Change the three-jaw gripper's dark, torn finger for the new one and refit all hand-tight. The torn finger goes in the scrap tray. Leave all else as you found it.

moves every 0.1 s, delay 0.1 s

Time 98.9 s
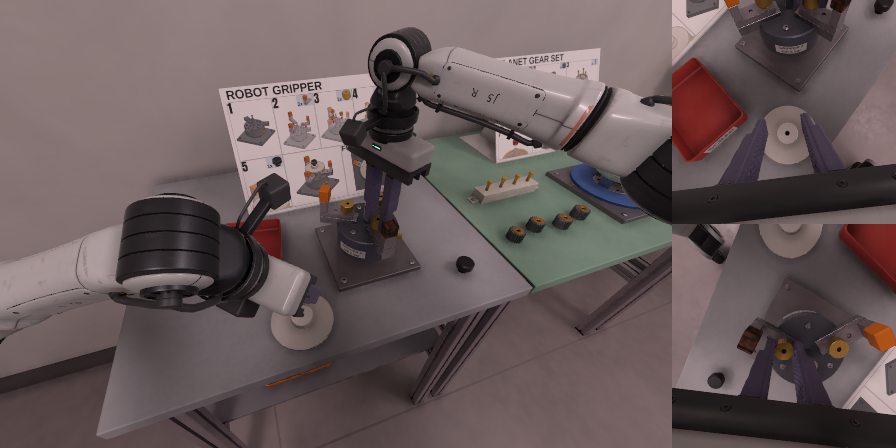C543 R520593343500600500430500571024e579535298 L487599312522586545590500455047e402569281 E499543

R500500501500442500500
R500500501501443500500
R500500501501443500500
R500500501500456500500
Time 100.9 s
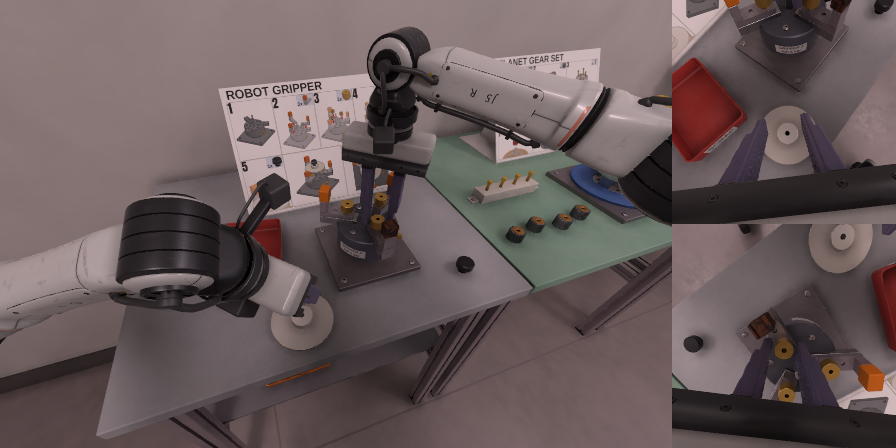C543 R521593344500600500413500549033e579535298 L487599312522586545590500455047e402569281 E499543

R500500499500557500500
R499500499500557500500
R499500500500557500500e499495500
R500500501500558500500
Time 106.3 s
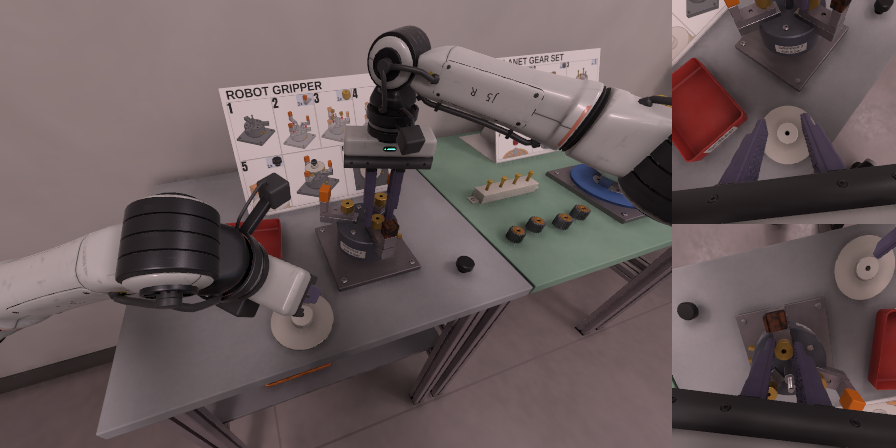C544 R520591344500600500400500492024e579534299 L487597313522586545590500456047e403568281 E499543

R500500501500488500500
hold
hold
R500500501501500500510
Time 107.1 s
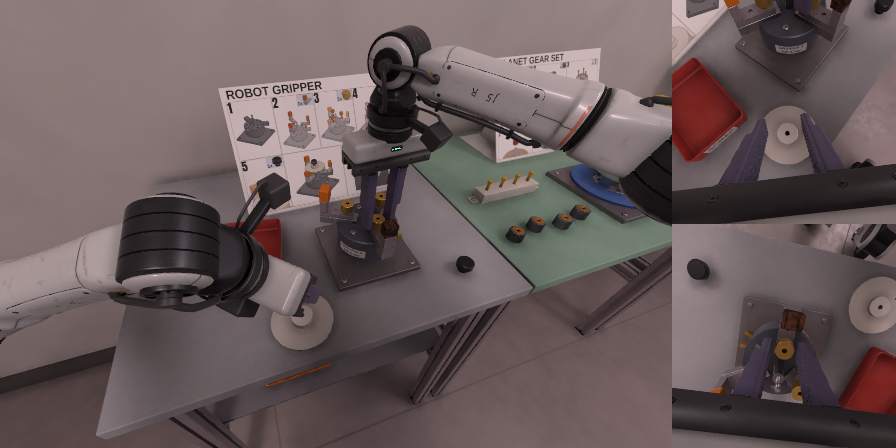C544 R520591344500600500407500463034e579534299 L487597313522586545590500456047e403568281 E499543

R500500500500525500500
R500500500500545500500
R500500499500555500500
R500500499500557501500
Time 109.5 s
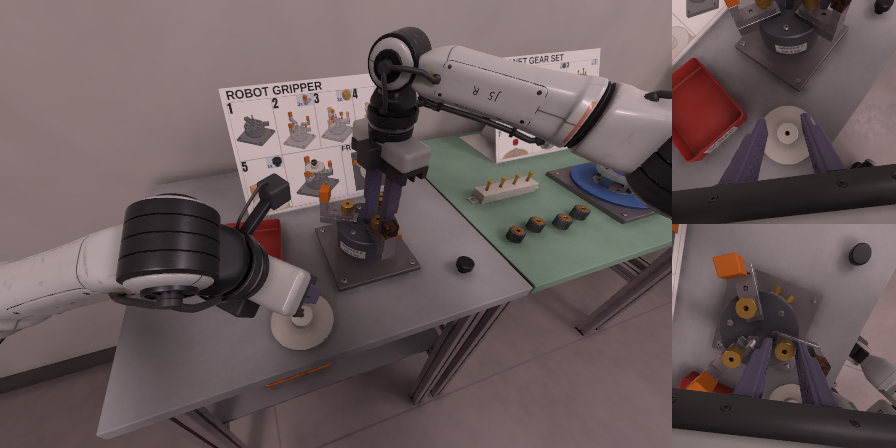C543 R521593344500600500540500409033e580534298 L487599312522586545590500455047e402569281 E499543

R500500500500533500500
R500500500500512500500
R500500500
hold
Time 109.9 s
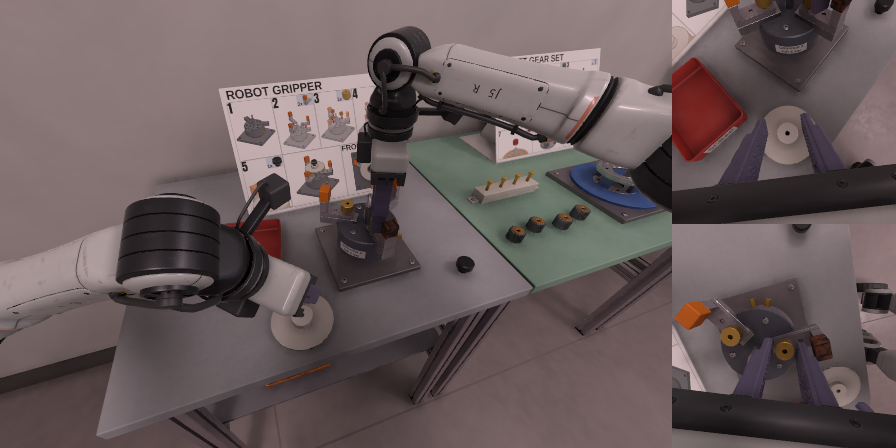C543 R520592344500600501490501400033e580532297 L487599312522586545590500455047e402569281 E499543

R500500500500499500467
hold
hold
hold
hold
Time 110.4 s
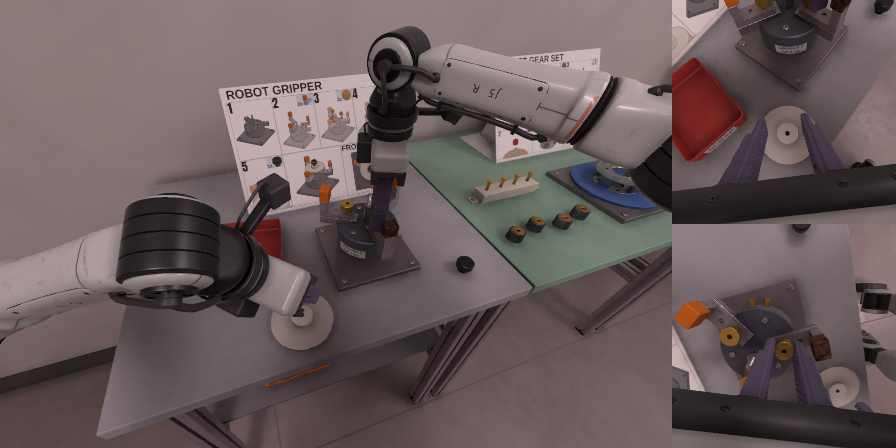C543 R520592343500600500491500400025e579532297 L487599312522586545590500455047e402569281 E499543

hold
R500500501500496500500
R500500501500476500500
R500500501500455500500
R500500501500445500500
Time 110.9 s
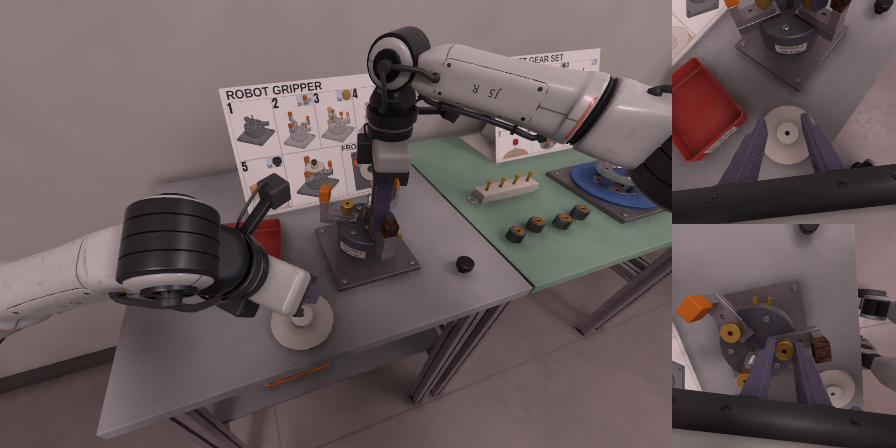C543 R520592344500600500506500400025e579532298 L487599312522586545590500455047e402569281 E499543

R500500501500443500500
R500500501500442500500
R500500501500442500500
R500500501500443500500
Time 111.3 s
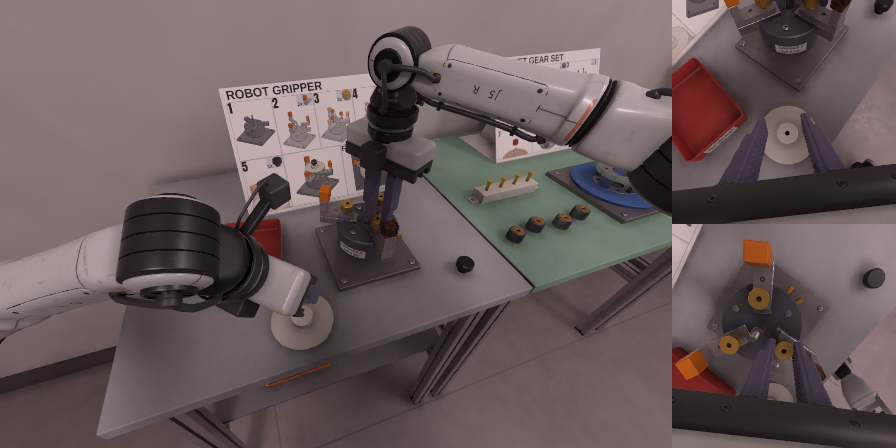C543 R520592343500600500579500438025e579533298 L487599312522586545590500455047e402569281 E499543

R500500501500443500500
R500500501500443500500
R500500501500443500500
R500500501500442500500
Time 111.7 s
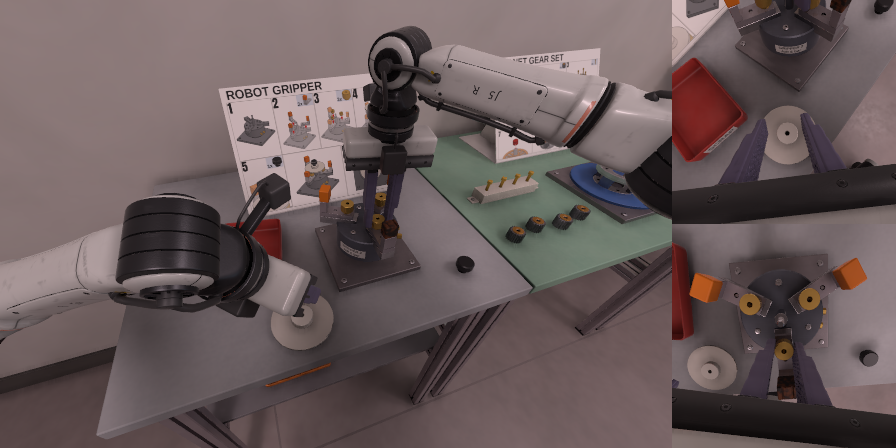C543 R520592343500600500598500519025e579534298 L487599312522586545590500455047e402569281 E499543

R500500501501442500500
R500500501501443500500
R500500501500443500500
R500500501500443500500
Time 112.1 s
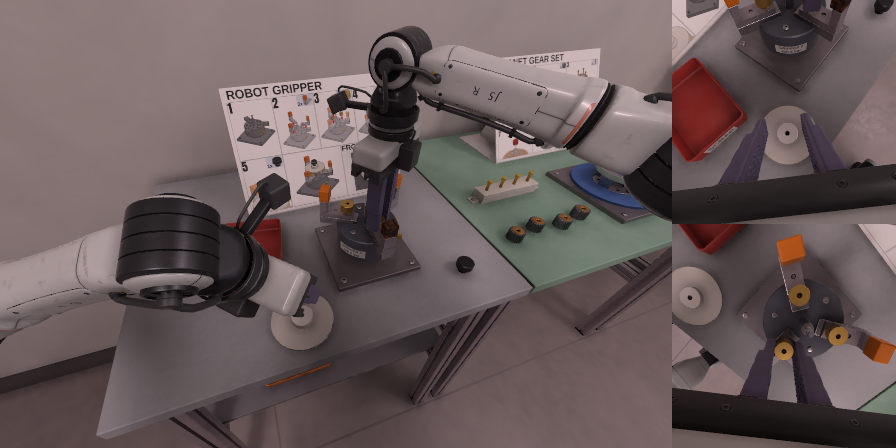C543 R520592343500600500549500587025e579534298 L487599312522586545590500455047e402569281 E499543

R500500501501443500500
R500500501501442500500
R500500501500442500500
R500500501501443500500
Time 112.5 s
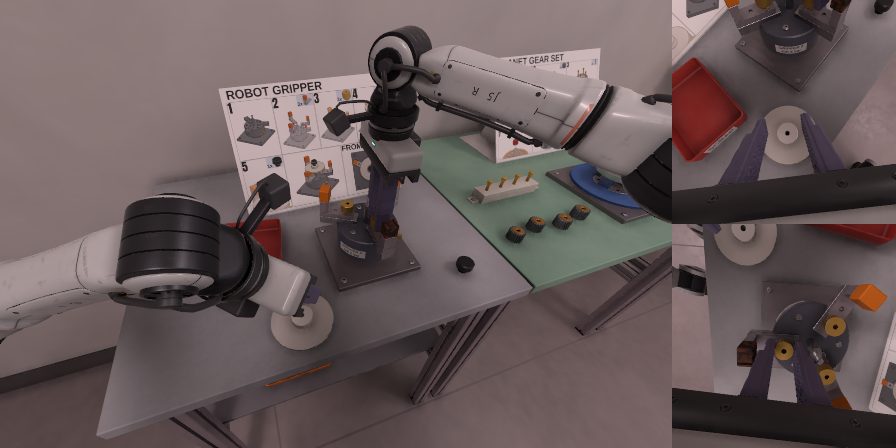C543 R520592343500600500465500594025e579535298 L487599312522586545590500455047e402569281 E499543

R500499501501443500500
R500499501500443500500
R500499501501443500500
R500498500501442500500
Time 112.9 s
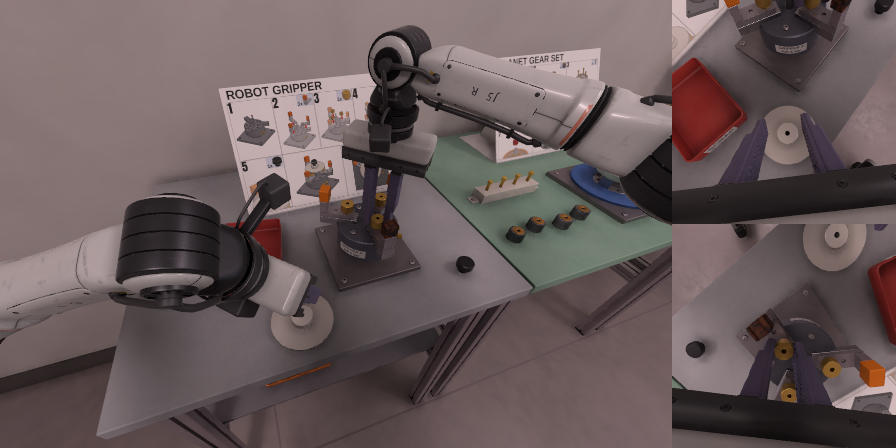C543 R521592344500600500406500535025e579535298 L487599312522586545590500455047e402569281 E499543

R500498500500446500500
R500499500500467500500
R500500500500488500500
R500500500
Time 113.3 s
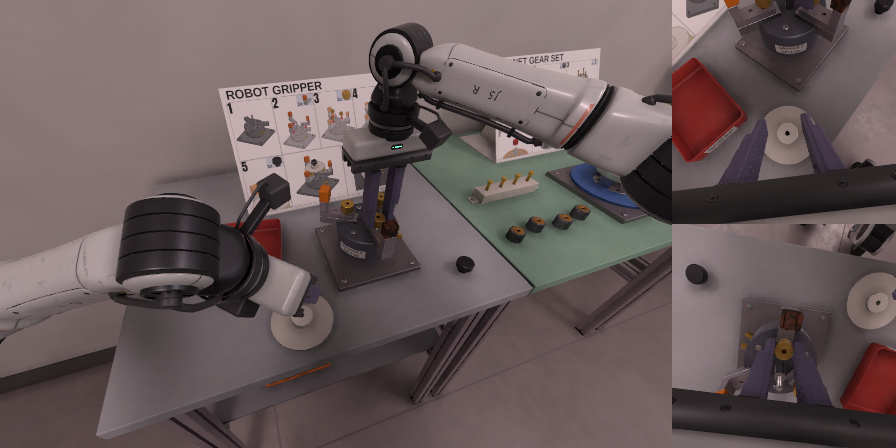C543 R520592344500600500406500465025e579535298 L487599312522586545590500455047e402569281 E499543

hold
hold
hold
R500493500 L500500500500500500497
R500486500
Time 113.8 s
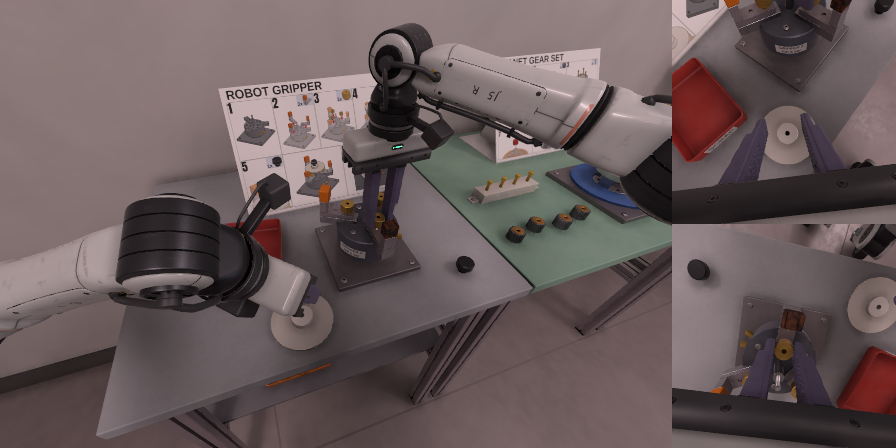C543 R521592344500600500407500463025e579535298 L487599312522586545590500455047e402569281 E499543

R500482500
R501480499500501500500 L500499500
R507475499500503500500 L501494501499497500500
R516471498500505499500 L504487503499494500500e511484513
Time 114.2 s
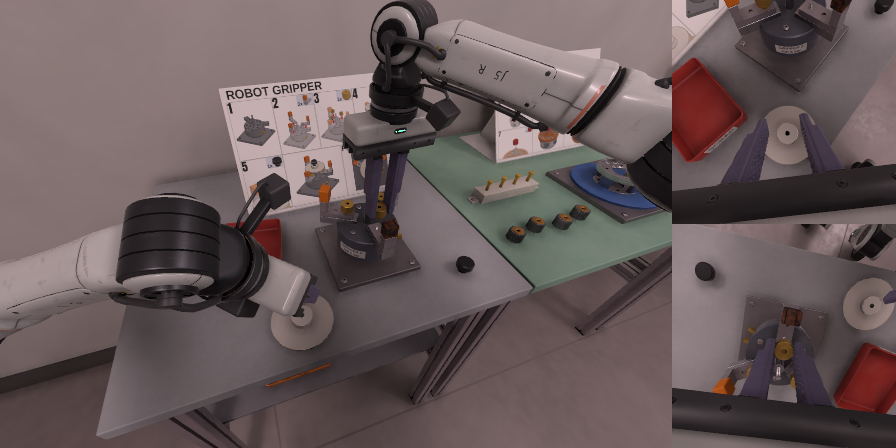C543 R521585344499600500407500463025e579531297 L487599312522586545590500455044e402569281 E499543

R531473495500506500500e523481490 L512481508499490500500e520472521
R545478493500507500500e537481484 L520476513498486501500e532461528
R554484492499508500500e542489481 L530473518498482501500e545451530
R557490491499509500500 L536472521499479501500e553445525
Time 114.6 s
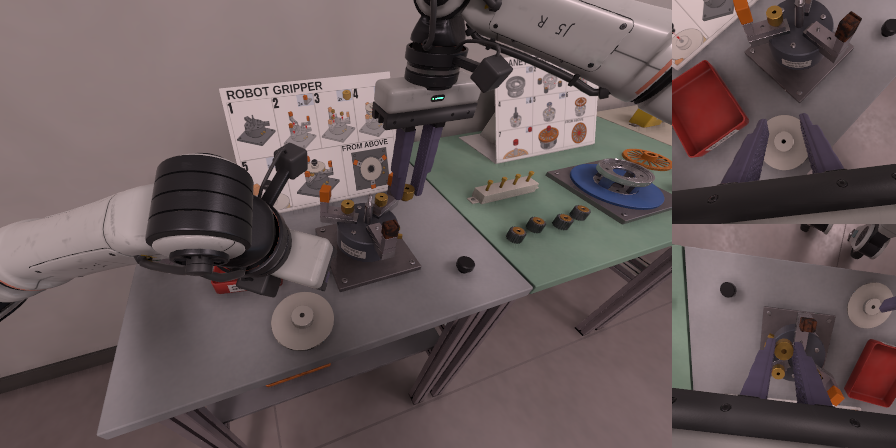C543 R533572344500600501404500471025e589523296 L492590317515587546595500470044e412557291 E499543

R557495491499509500500e524497488 L540474524500477500500e557443517
R557498491500508500500e537506477 L542477525501477500500e559445508
R557502491500508500500e538509474 L542482525502477500500e562451499
R557503491500508500500 L542487524503478500500e562459492
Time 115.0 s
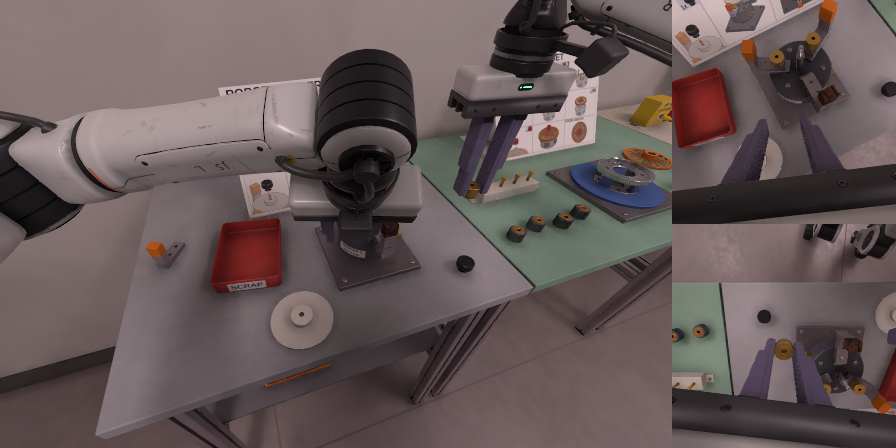C544 R555569339500600499402500483025e606523285 L506580325500588548600501499044e436533298 E499543

R551507492499508499500 L533504519503483499500e550481491
R542508494500507499500 L521517514503488499500e534504495
R528508496500504499500 L510522508502493499500e517513499
R517507497500503500500 L503521502e504511501
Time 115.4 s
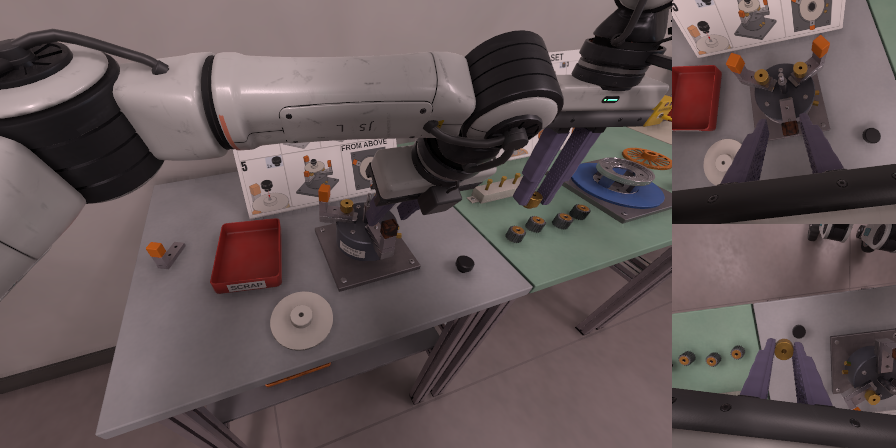C544 R580571336500600500400500496025e618526275 L522579335484586548595501530044e458523295 E499543

R508505498 L500517500
L500514500
L500508500
L500503500
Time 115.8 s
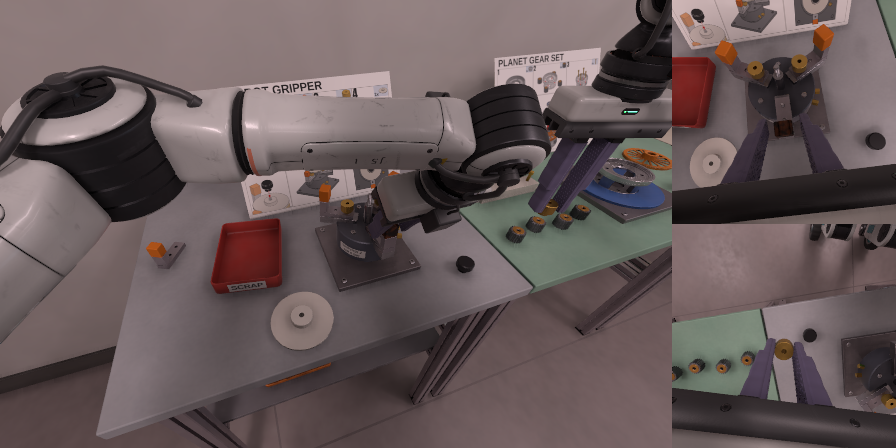C544 R585574335500600500400500498025e621527272 L524587335483586548595500532044e460527295 E499543

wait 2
L500500500500500500460
L500500500500500500460
L500500500500500500460
hold
L500500500500500500465
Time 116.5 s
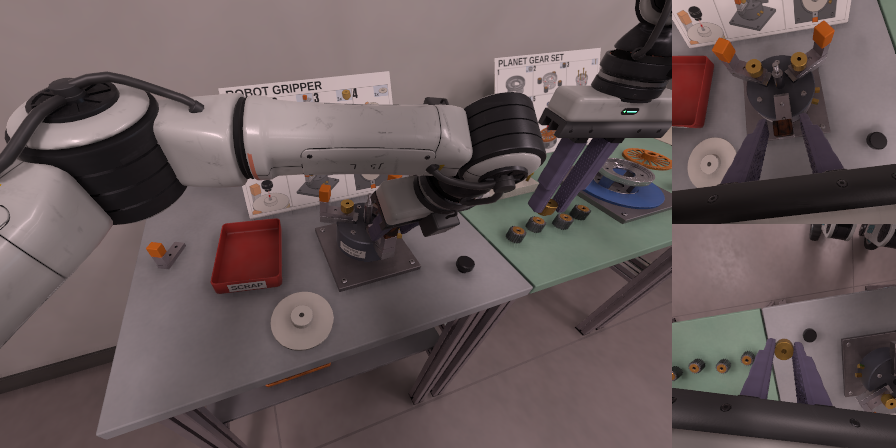C544 R585574335500600500400500498025e621527272 L524587335483586548595500532044e460528295 E499543

hold
L500499500
L500493500
L500485500
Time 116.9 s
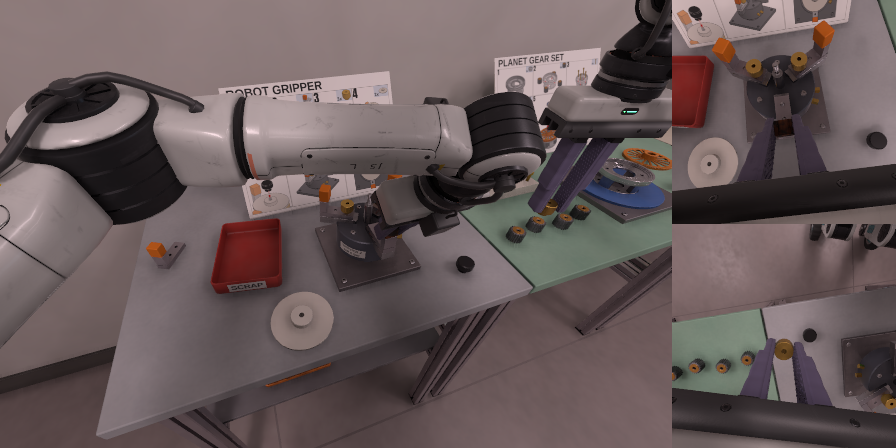C544 R585574335500600500400500498025e621527272 L524587335483586548595500532023e460528295 E499543

L499478500500501500500
L496473500500503500500
L487466502500504500500
L476461504500506500500
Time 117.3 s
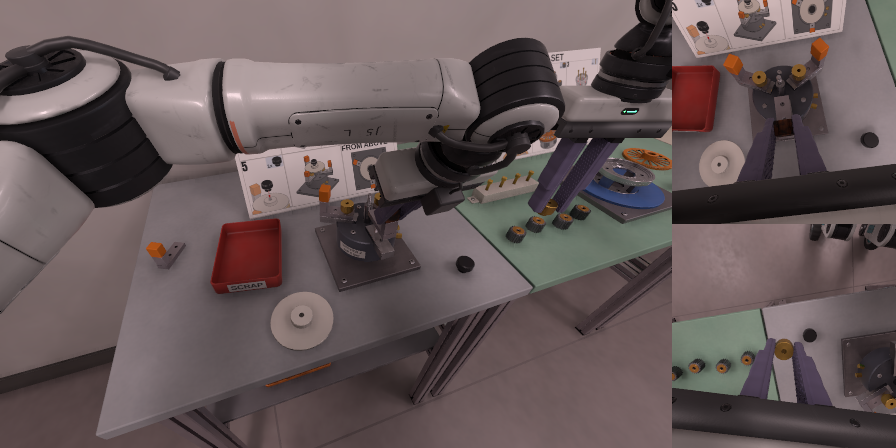C544 R585574335500600500400500498025e621527272 L522577335485586549596500529023e458523294 E499543

L462466507499507500500
L451476509499507500500
L444488510499507500500
L442497511500508500500
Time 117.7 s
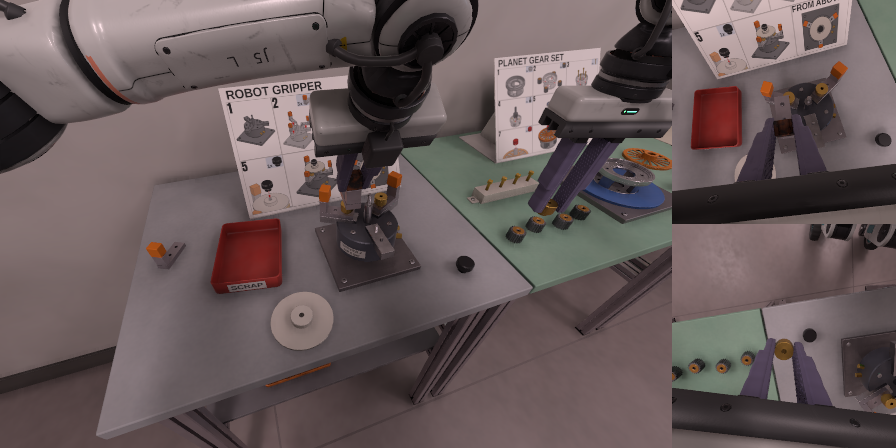C544 R585574335499600500400499498025e621527272 L504564339491586550598499519023e440517295 E499543

L442507510500508501500
L443515510500507501500
L445522510499507500500
L448528509499508500500
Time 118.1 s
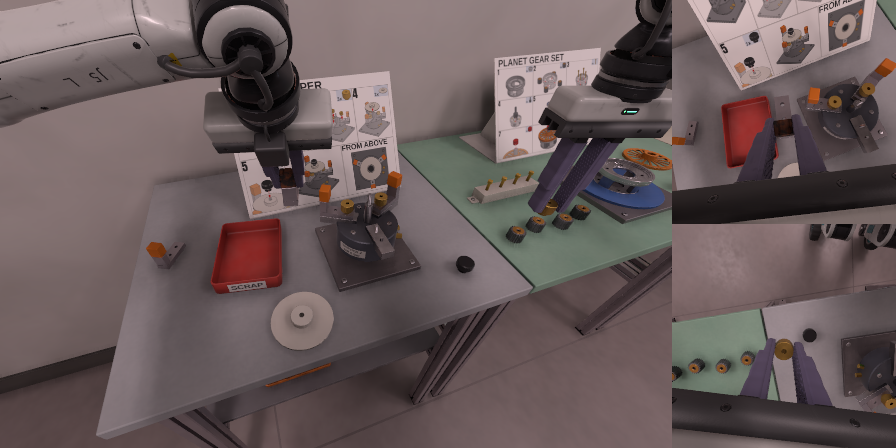C544 R585574335499600500400499498025e621527272 L479568343497586551600500507023e413522291 E499543

L453535508500508501500
L460541507501507501500
R501500500 L471543505501506500500
L481542503501506500500
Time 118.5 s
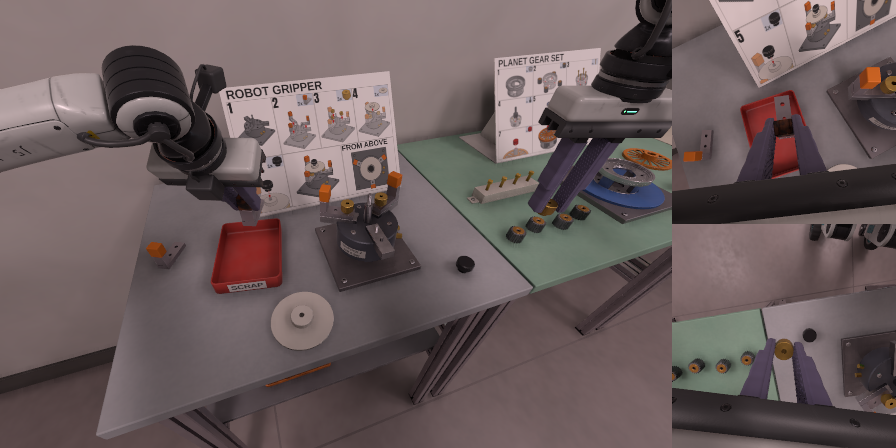C544 R585574335499600500400499498025e621527272 L460584347502586551600500496023e393533280 E499543

L490533502500505500500
L496522500500503500500
L499510500e499501499
hold
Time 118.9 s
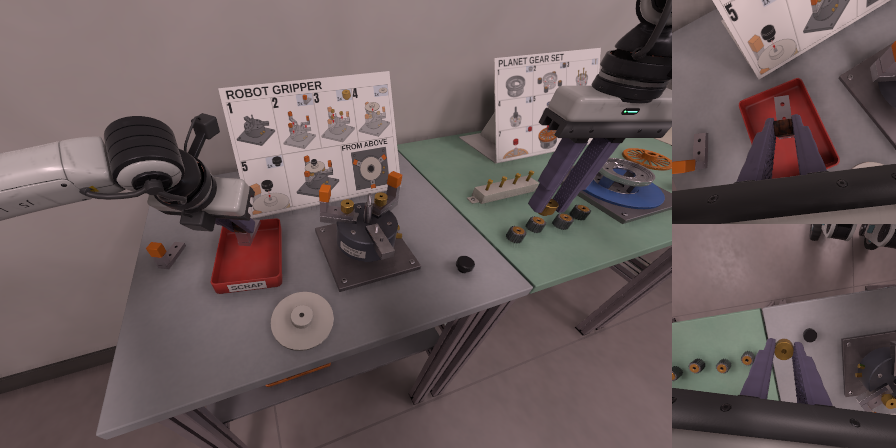C544 R585574335500600500400500498025e621527272 L456597347506586551599500489023e387540276 E499543

hold
hold
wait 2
L500506500
L500513500
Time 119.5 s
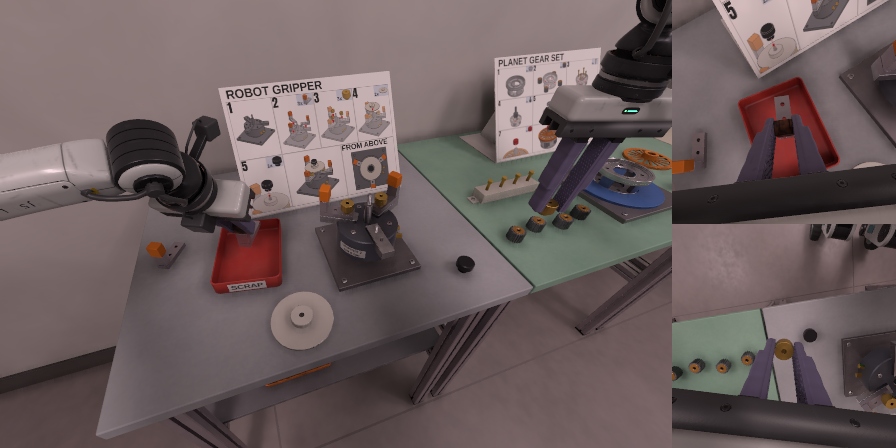C544 R585574335500600500400500498025e621527272 L456597347505586551599500489023e387539276 E499543

L500520500
L500523499
L500519500
L500513500
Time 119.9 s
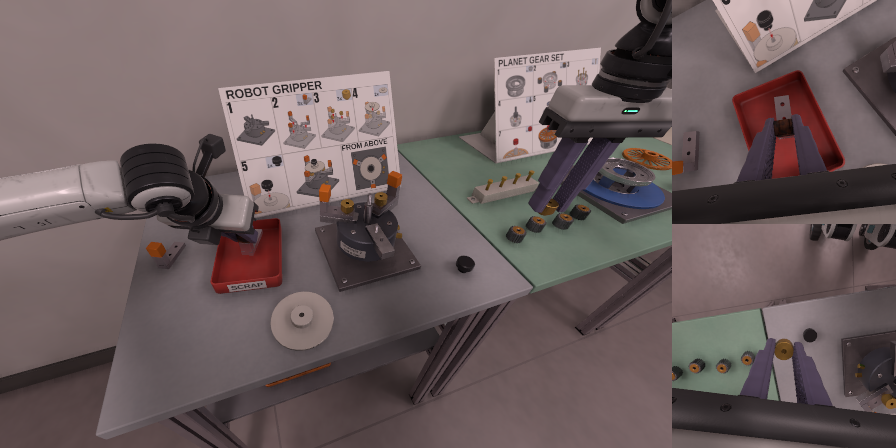C544 R585574335500600500400500498025e621527272 L456605347505586551599500490023e387543276 E499543

L500509500
L500507500
hold
hold
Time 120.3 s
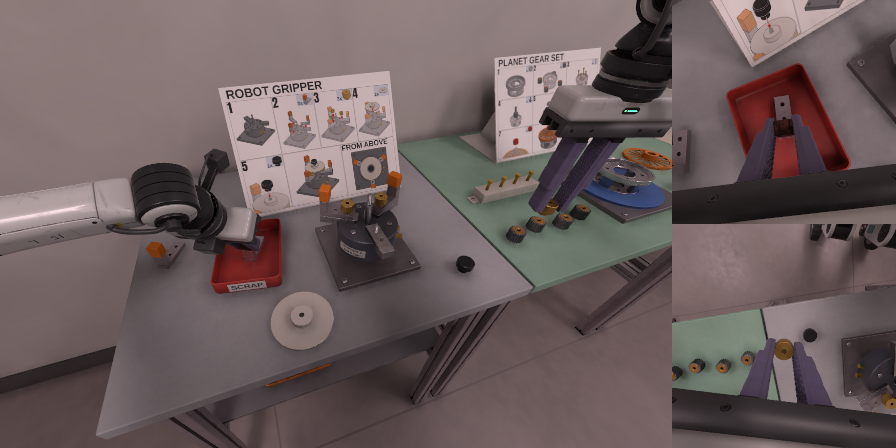C544 R585574335500600500400500498025e621527272 L456609347506586551599500489023e387545276 E499543

hold
hold
L499501499500500500521
hold
hold
L500501500
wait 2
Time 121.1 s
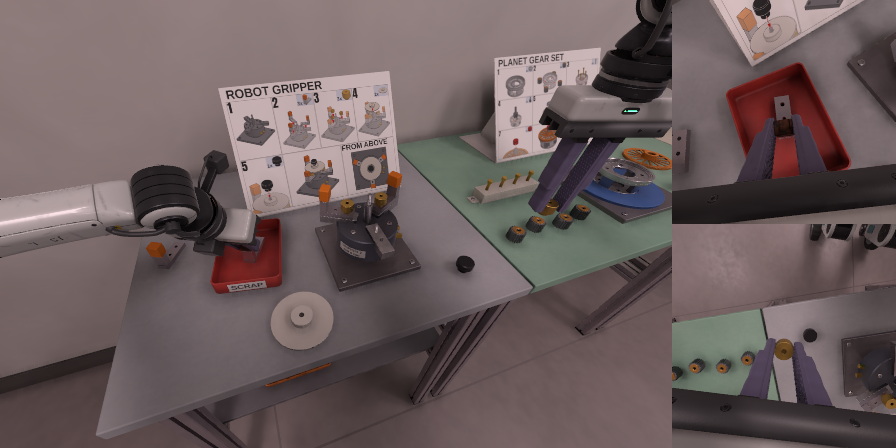C544 R585574335500600500400500498025e621527272 L456609347506586552599500489023e387545275 E499543

hold
hold
hold
hold
L500496500
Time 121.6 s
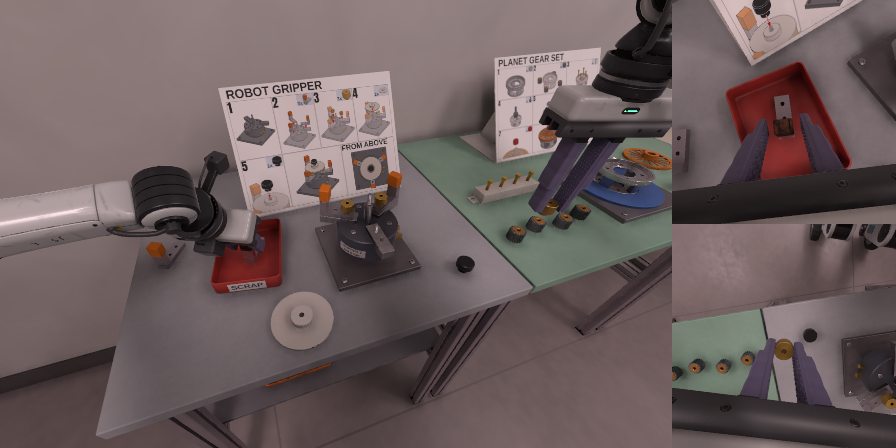C544 R585574335500600500400500498025e621527272 L456610347506586551599500489044e387546275 E499543

L500489500
L500483500
L500480500
L494479500
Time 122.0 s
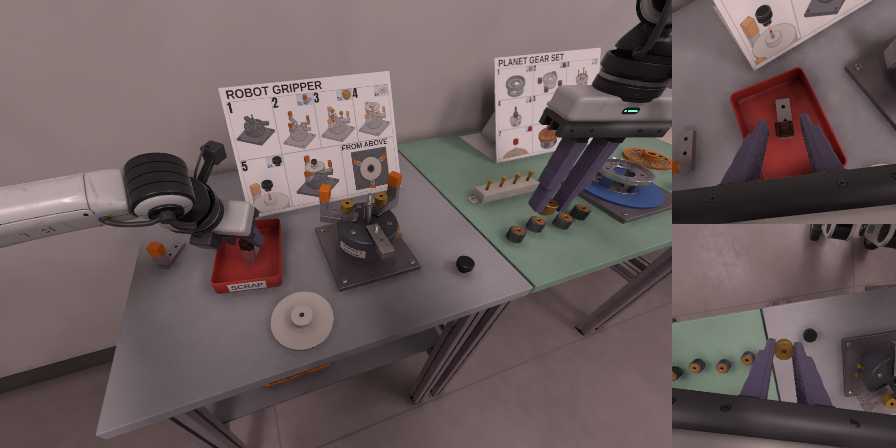C544 R585574335500600500400500498025e621527272 L456605347506586552599500489044e387544275 E499543

L483478500500501500500
L468479499e479487478
L453484497500501500500
L445490496500501500500
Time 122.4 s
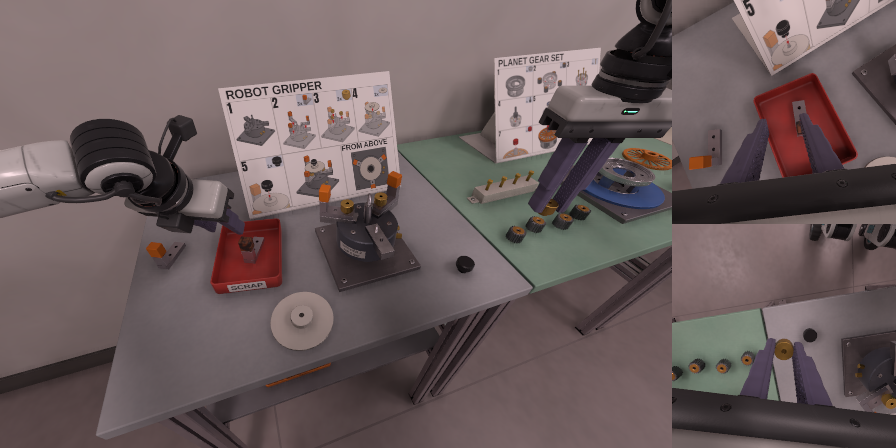C544 R585574335499600500400499498025e621527272 L446596347506585552599500488044e382540270 E499543

L441495496500502500500
L443500497
L449503497500501500500
L460506498
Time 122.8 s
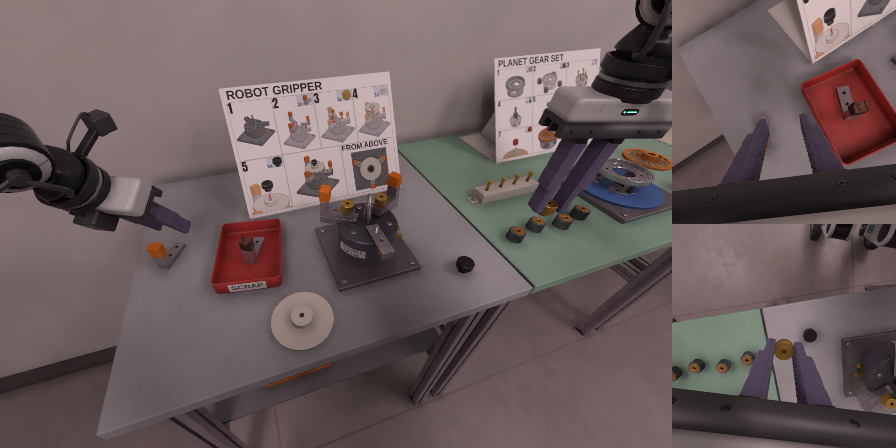C543 R585575334499600500400499499025e621529271 L421596345508585552599500486044e371541253 E499543

L474508499
L486507499
hold
L499501500
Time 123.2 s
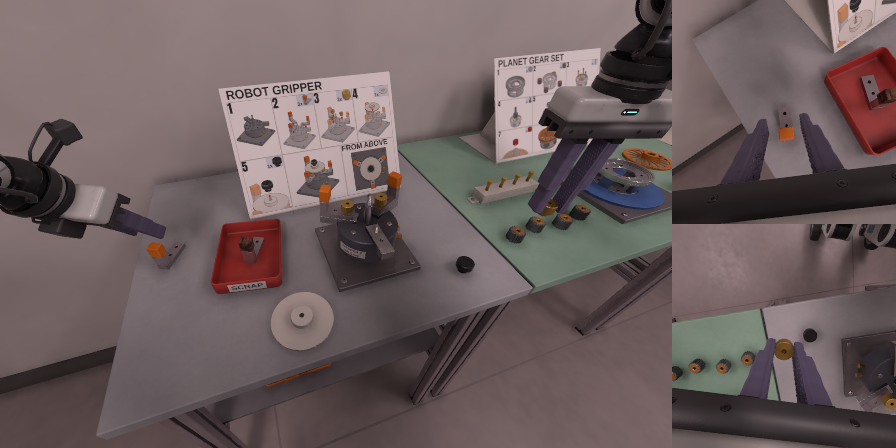C543 R585575334500600500400500499025e621529271 L411598344508585551599500485044e367542245 E499543

hold
hold
L500505500
L501511499
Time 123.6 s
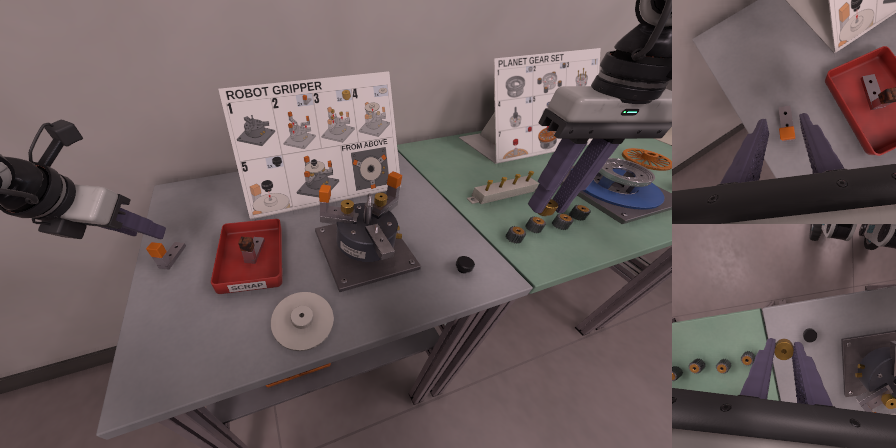C543 R585575334500600500400500499025e621529271 L411599344508585551599500485044e367542245 E499543

L501517499
L501519500500499500500
L500519500
L500517500
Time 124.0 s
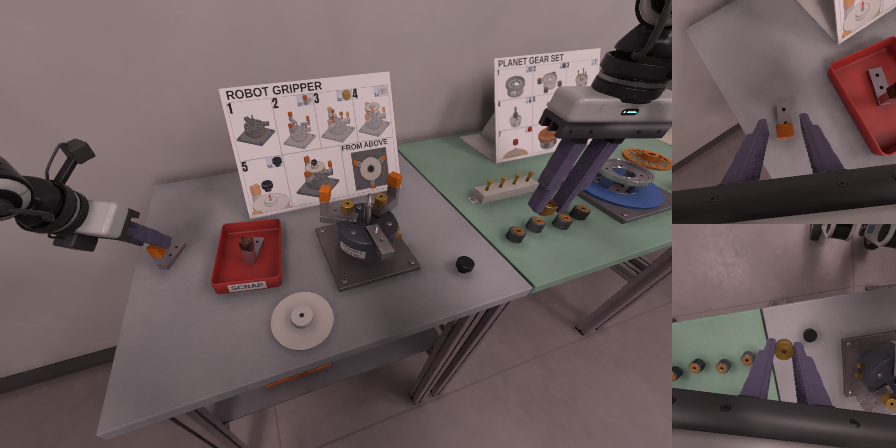C543 R585575334500600500400500499025e621529271 L412606344507586551599500486044e368543245 E499543

L500515499
L500512500
L500507500
hold
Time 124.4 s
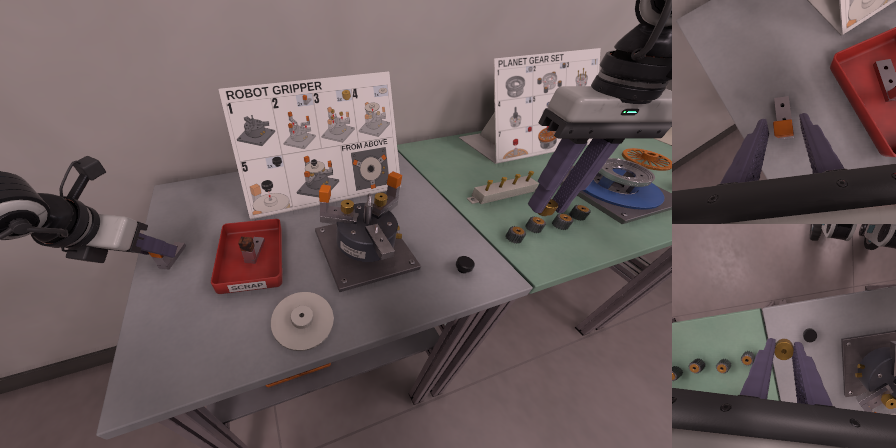C543 R585575334500600500400500499025e621529271 L412612344507586551599500486044e368545246 E499543

hold
L500500499500500500460
L499500500500500500460
L499500500500500500460
L500500500
hold
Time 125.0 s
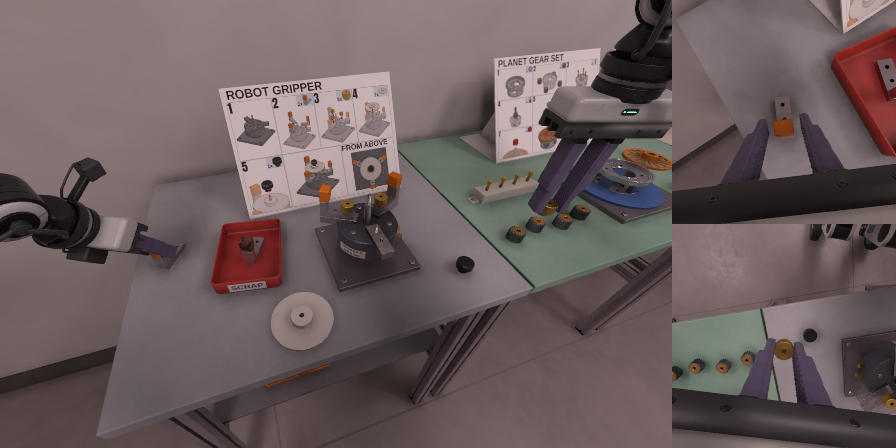C543 R585575334500600500400500499025e621529271 L412612344507585551599500486044e368545246 E499543

hold
hold
hold
L500500500500500500475
hold
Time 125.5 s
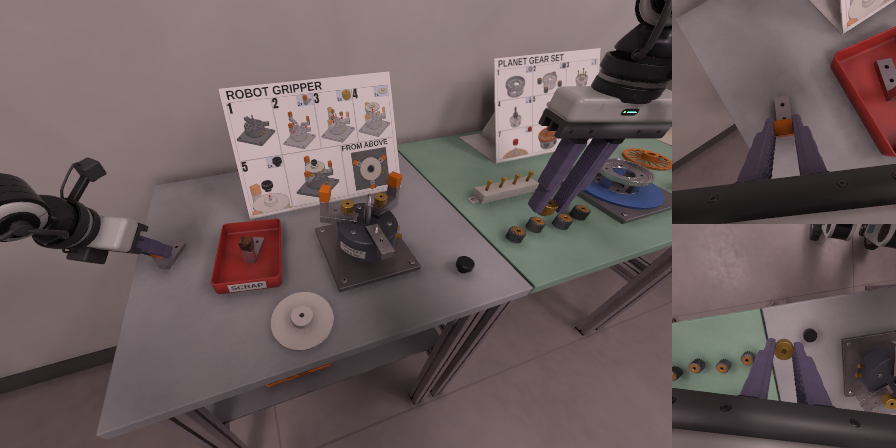C543 R585575334500600500400500499025e621529271 L412612344507586551599500486023e368545246 E499543

L500499500
L502494500e500496501
L507487500500499500500e501493504
L520480499500497500500
L533476497500496500500
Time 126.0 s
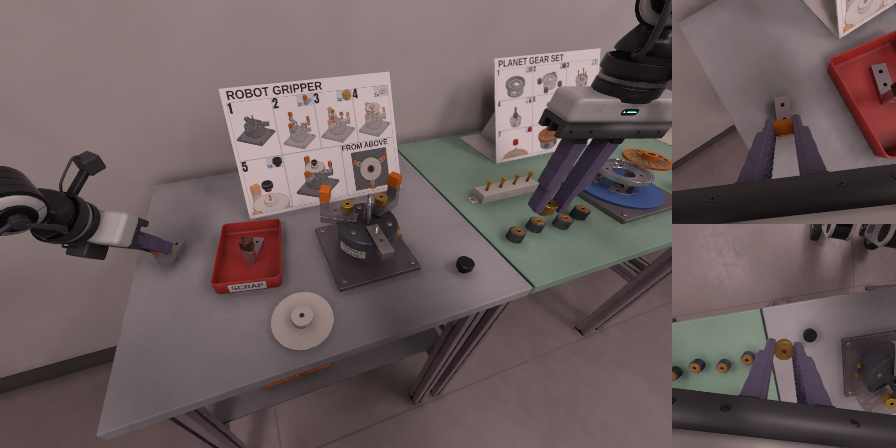C543 R585575334500600500400500499025e621529271 L414609344507586551599500488023e368544246 E499543

L544473497500495500500
L550472496499494500500
L552472496499494500500
L553473496499494500500e527487541
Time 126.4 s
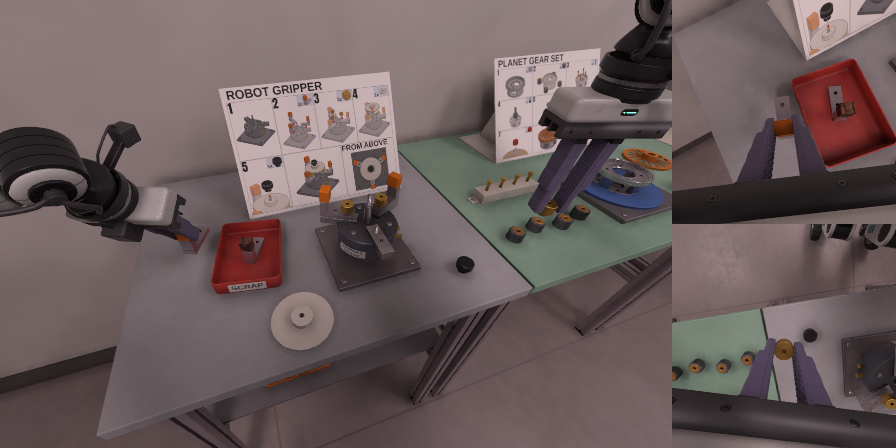C543 R585575334500600500400500499025e621529271 L433597342502586551600500496023e373542257 E499543

L554474496500494500500e534484543
L554475496500494500500
L554476496500494500500
L555477495500494500500
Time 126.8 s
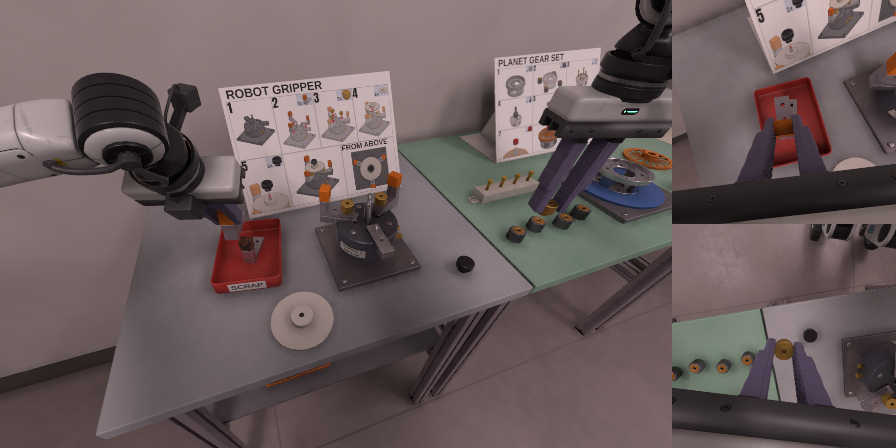C544 R585574335500600500400500498025e621527272 L457584341497586551600500506023e387534276 E499543

L555478496500494499500
L556479496500494499500
L556481495501495500500e558481522
L557482495501495500500
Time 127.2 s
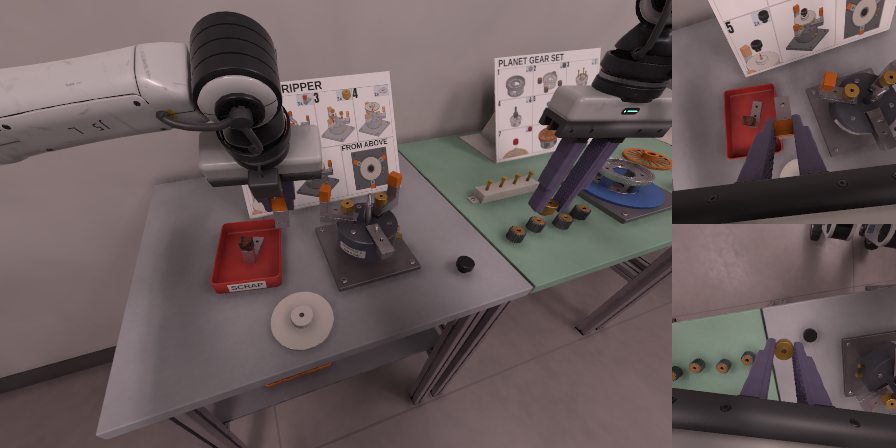C544 R585574335500600500400500498025e621527272 L481575339492586550599500515023e410528290 E499543

L557485495501494500500
L558490495501494499500e563484505
L559497495501494499500e563482498
L556505496501495500500e561491495
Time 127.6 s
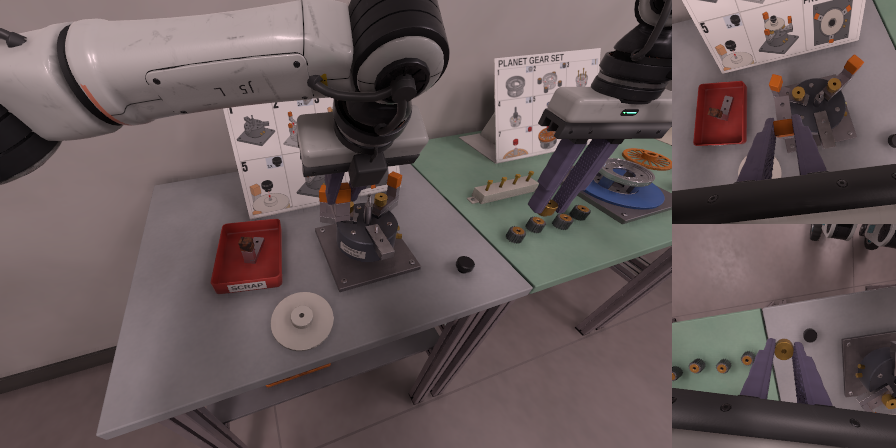C543 R585576334500600500400500499025e621529271 L506571336488586550597500524023e437522295 E499543

L543518497501496500500
L528528498501496499500
L514528500
L505520500501499499500
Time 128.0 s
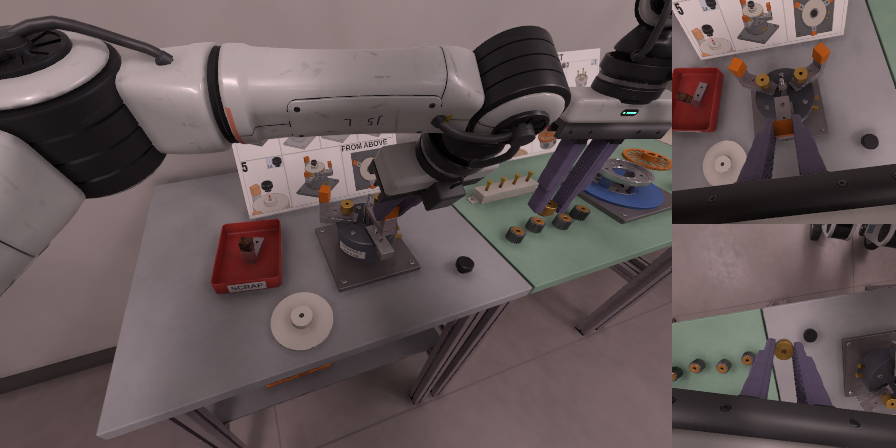C543 R585576334500600500400500499025e621529271 L523580335484586549595500531023e458522293 E499543

L501510500
hold
L499500500
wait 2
L500502499
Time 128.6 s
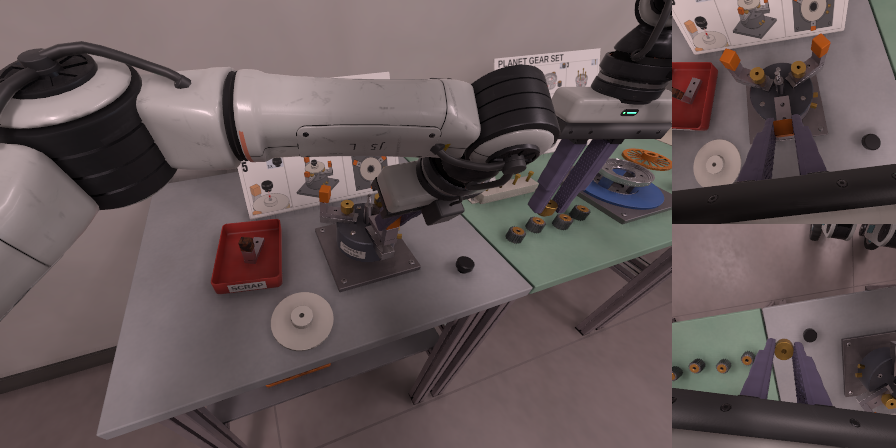C543 R585576334500600500400500499025e621529271 L523584335484585550595499531023e459525294 E499543

L499503499
L499504500
L500505500
L500505500
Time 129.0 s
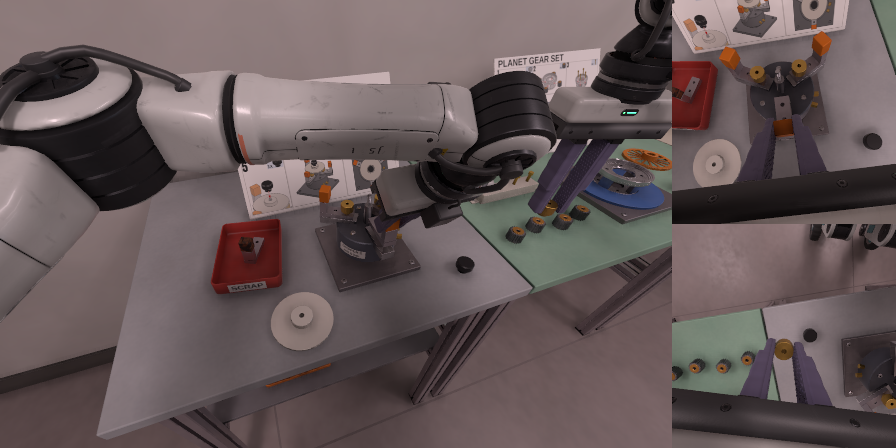C543 R585576334500600500400500499025e621529271 L523585335484585550595500531023e459526294 E499543

L500504500
L500504500
L500505500
L501506499
